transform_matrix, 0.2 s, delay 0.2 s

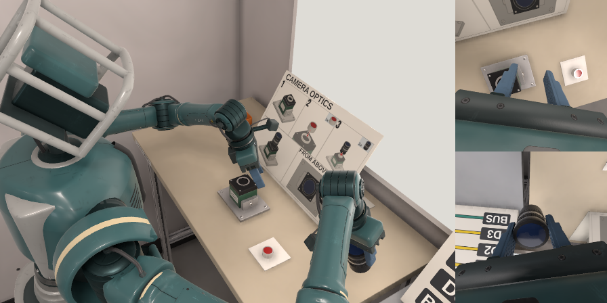R 499 -324 178, 33 -6 -94, -26 95 -15, 49. L 478 15 138, 32 -16 -94, -47 -89 -1, 46. Base. Camera 17 -680 854, 37 70 -60, 88 -48 -2
right matrix: -0.909 -0.256 0.328 0.499 -0.291 0.954 -0.063 -0.324 -0.297 -0.153 -0.942 0.178; gripper: 0.049
left matrix: 0.827 -0.465 0.317 0.478 -0.438 -0.885 -0.157 0.015 0.354 -0.009 -0.935 0.138; gripper: 0.046
base: 0.000 0.000 0.000

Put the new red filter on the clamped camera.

right matrix: -0.909 -0.256 0.329 0.499 -0.292 0.954 -0.063 -0.324 -0.298 -0.153 -0.942 0.179; gripper: 0.038
left matrix: 0.723 -0.640 0.260 0.436 -0.604 -0.768 -0.214 -0.089 0.337 -0.002 -0.942 0.123
